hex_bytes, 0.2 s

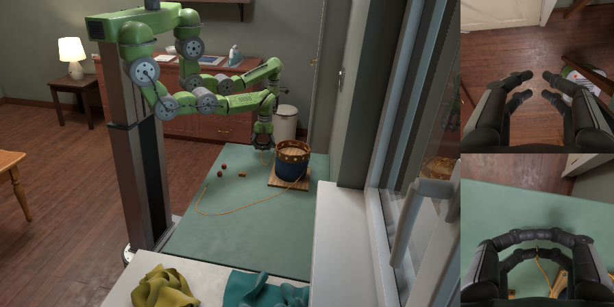R 158 810 1488, -1 100 -2, 100 0 -8, 0, tips 18 -7 127, 18 4 127, -18 7 130, -18 -8 131. L 234 746 1821, 0 100 0, -35 0 -94, 14, tips 19 15 146, 18 -15 147, -18 -16 146, -18 16 147. Base. Camera 1638, 0 49 87, 100 0 0

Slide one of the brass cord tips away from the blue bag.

81E91988182381E97FFFF80079984680089786080088C8748007738747F97CD801800800800E31800800800800800800800800800800800800800800800
